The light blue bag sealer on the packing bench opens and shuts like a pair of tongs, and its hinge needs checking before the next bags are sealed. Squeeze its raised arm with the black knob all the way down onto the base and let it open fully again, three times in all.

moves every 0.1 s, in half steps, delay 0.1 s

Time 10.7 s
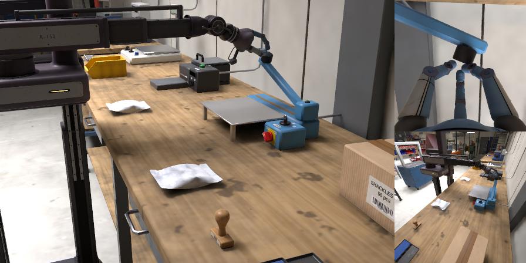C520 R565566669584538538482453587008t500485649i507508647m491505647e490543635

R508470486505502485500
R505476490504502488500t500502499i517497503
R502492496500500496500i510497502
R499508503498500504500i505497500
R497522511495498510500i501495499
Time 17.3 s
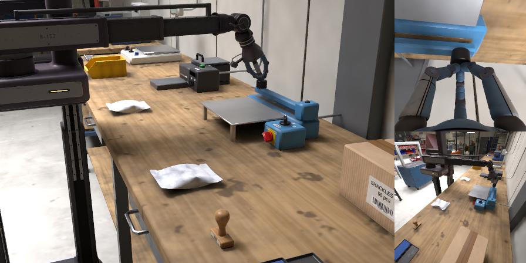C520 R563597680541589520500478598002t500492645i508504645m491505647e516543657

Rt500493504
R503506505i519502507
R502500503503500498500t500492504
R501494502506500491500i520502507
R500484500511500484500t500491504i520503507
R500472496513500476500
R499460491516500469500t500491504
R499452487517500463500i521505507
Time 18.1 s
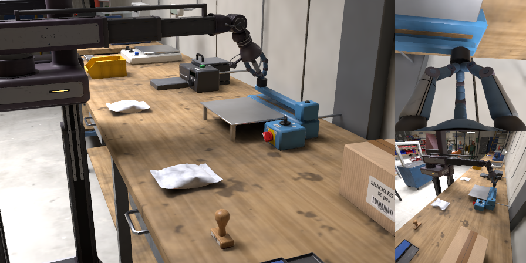C520 R563593680551582525498472596002t500491646i508503646m491505647e509543652

R498444482519502462500t500491504
R501438478520502460500i521506507
R503432475520504460500
R506430471518504461500t500495502i521506506
R508428467518504461500t500498501
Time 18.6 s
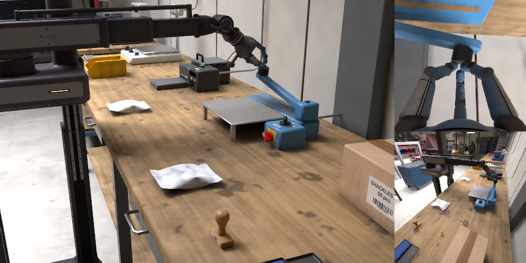C520 R563579675572559535489460591007t500484649i508505647m491505647e495543642

R510430463517504463500t500501499
R512438467513504468500t500505498i523504506
R510448470512504474500t500506497i522503506
R509454476509504476500t500505498i521501505
R504458479508504479500
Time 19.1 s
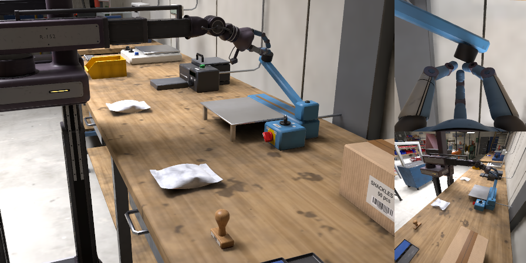C520 R565565667585536539481453586007t500488648i510508648m491505647e490543633

R492466479506504482500i519500504
R475474475504502488500t500498500i512501501m498501500
R450490468501502497500t500492500i507504498m493504500
R430508463498500504500t500487500i497505496m488507500
R413530462493500516500t500483499i497507495m485509500
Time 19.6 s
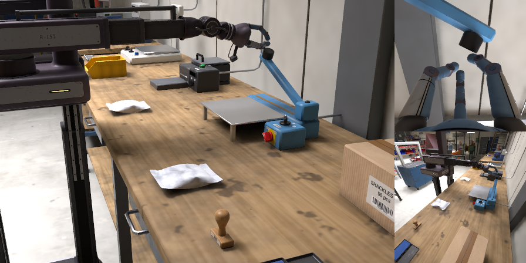C520 R560560662589527538478452585024t500485647i530509651m488507646e481543628

R405546460490500522500t500482499i501508496m483509500
R403562461487500532500t500482500i509508498m483510500
R410570464484500535500t500482500i514509499m483510500
R423570470485500537500t500482500i516509500m483510500
R439562477488500533500t500482500i516510500m483510500
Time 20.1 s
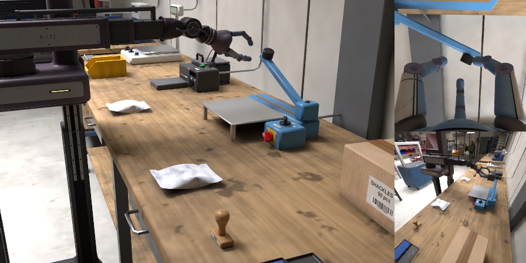C520 R540572653581547535487456589067t500458647i536520646m465521647e466543622

R456548482491500527500t500481500i517510500m483510500
R471534487491500520500t500481500i517510500m483510500
R484520493t500484500i517510500m483509500
Rt500481500i516509500m484509500
Rt500488501i513507500m487507500
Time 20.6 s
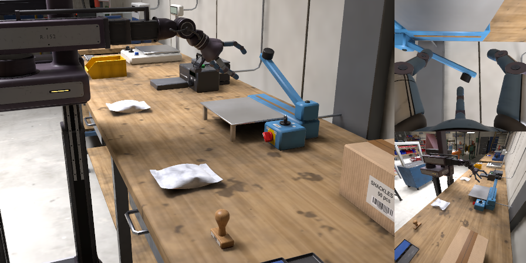C520 R532581650573561531494461592124t500430647i561535647m439535647e464543621

hold
Rt500495500
Rt500497499
Rt500499499
hold
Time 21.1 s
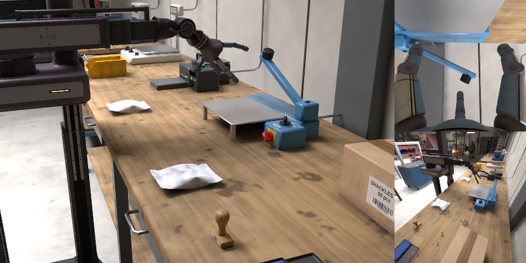C520 R532581650573562531494461592142t500417647i571541647m429541647e464543621

hold
hold
hold
hold
hold
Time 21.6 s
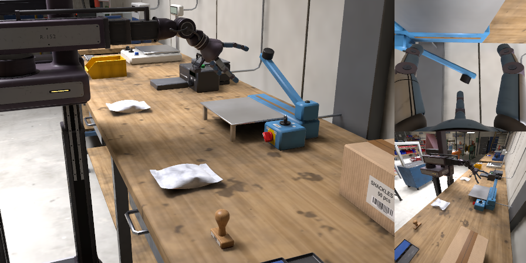C520 R532581650573561531494461592142t500418647i571541647m429541647e464543621

hold
hold
hold
hold
hold
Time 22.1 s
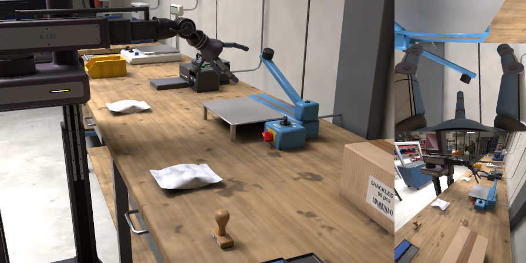C520 R532581650573561531494461592142t500418647i571541647m429541647e464543621

done
